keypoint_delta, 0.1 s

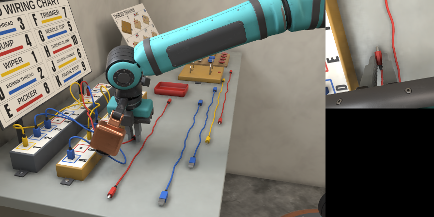R -77 439 786, 6 97 25, 98 0 -22, 11. Base. Camera 455, 0 41 91, 100 0 0

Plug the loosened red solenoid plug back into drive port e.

R502466516505506472484506475 B500500500
